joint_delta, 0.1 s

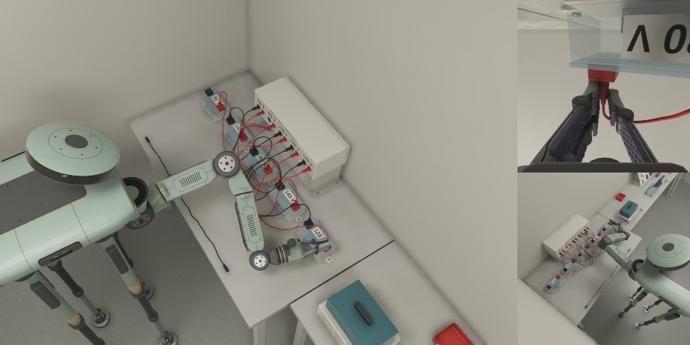R joints 1 102 117 109 -4 -90 60, 764 -419 96, 96 -27 0, 27 96 -2, 10. Torso joints 589. Base. Camera 164 -962 1669, 29 49 -82, 86 -52 0

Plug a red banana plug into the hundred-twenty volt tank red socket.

R500501499501499499501515 B500500500
